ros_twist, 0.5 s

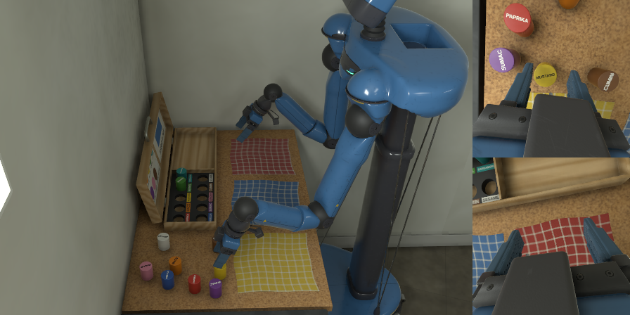R 435 -251 959, 57 0 -82, 0 -100 0, 94. L 529 388 907, 38 -1 -93, -1 -100 1, 54. Base. Camera 513 1513 2154, -3 -80 -60, -100 3 1

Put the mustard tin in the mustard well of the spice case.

right_twist: {linear: {x: 0.000, y: 0.000, z: 0.000}, angular: {x: 0.00, y: 0.00, z: 0.00}}
right_gripper: {position: 0.094}
left_twist: {linear: {x: -0.003, y: 0.013, z: -0.072}, angular: {x: 0.00, y: 0.00, z: 0.00}}
left_gripper: {position: 0.054}
cmd_vel: {linear: {x: 0.000, y: 0.000}, angular: {z: 0.000}}
